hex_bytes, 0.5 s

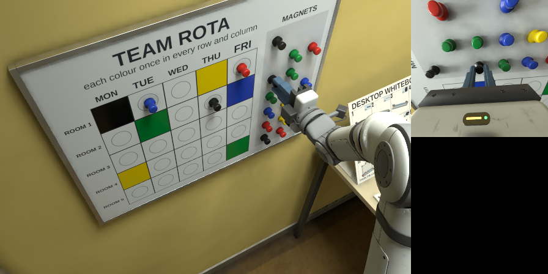R 161 654 692, -46 1 89, 0 100 -1, 19. Camera 1880, -3 78 63, 100 4 0

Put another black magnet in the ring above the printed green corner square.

7D183F63F800800800FFF
